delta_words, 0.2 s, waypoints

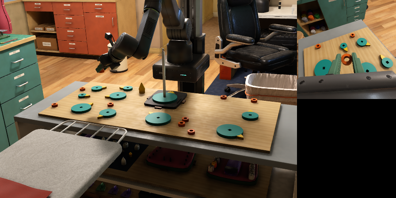R -238 482 1550, -58 61 53, 68 0 74, 26. Base. Camera 662, -2 38 92, 100 5 0

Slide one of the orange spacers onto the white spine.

R right 56 up 30 near 6 tipaway 1 ccw 3 close 26 B500500500
